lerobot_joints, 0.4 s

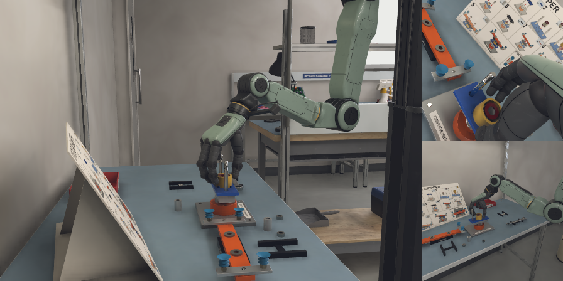R joints -33 4 110 6 -77 -9, 488 307 114, 0 -1 -100, 74 68 -1, 56, tips 20 18 149, 31 94 150, 8 93 150, -14 48 78. Torso joints 793. Base. Camera 425 1383 389, 9 -98 -17, -100 -9 -1
{"j1.pos": -32.7, "j2.pos": 3.8, "j3.pos": 109.5, "j4.pos": 5.7, "j5.pos": -77.2, "j6.pos": -9.5, "grip.pos": 49, "thumb_x.pos": 19.6, "thumb_y.pos": 18.2, "thumb_z.pos": 149.0, "index_x.pos": 31.1, "index_y.pos": 94.0, "index_z.pos": 150.2, "middle_x.pos": 8.1, "middle_y.pos": 93.4, "middle_z.pos": 150.3, "ring_x.pos": -13.6, "ring_y.pos": 48.2, "ring_z.pos": 78.0, "t1.pos": 793.2, "forward.pos": 0.0, "left.pos": 0.0, "turn_left.pos": 0.0}

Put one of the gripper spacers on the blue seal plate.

{"j1.pos": -33.7, "j2.pos": 5.6, "j3.pos": 114.9, "j4.pos": 4.4, "j5.pos": -84.2, "j6.pos": -7.0, "grip.pos": 33, "thumb_x.pos": 19.6, "thumb_y.pos": 27.1, "thumb_z.pos": 149.0, "index_x.pos": 31.1, "index_y.pos": 85.2, "index_z.pos": 150.2, "middle_x.pos": 8.1, "middle_y.pos": 84.2, "middle_z.pos": 150.3, "ring_x.pos": -13.6, "ring_y.pos": 48.2, "ring_z.pos": 79.3, "t1.pos": 793.3, "forward.pos": 0.0, "left.pos": 0.0, "turn_left.pos": 0.0}
